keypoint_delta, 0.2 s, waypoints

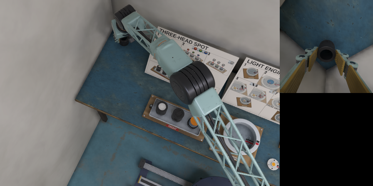R -83 1346 797, -9 96 26, -94 1 -33, 57. Base. Camera 1412, 1 95 32, 100 -1 0

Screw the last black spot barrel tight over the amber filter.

R567455394433501503500500444 B500500500
